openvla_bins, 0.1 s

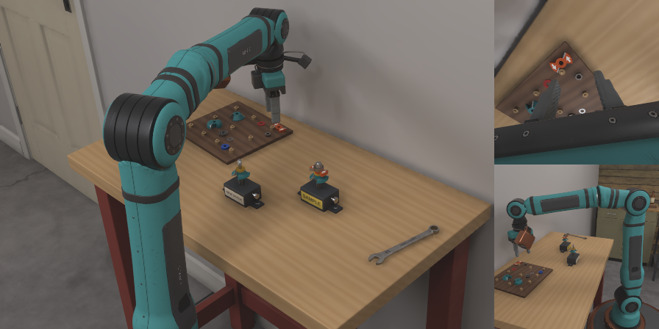R 64 -129 1825, 8 84 53, 18 51 -84, 51. Camera 957, -8 -84 -54

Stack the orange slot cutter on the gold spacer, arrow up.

129 130 132 128 128 128 118
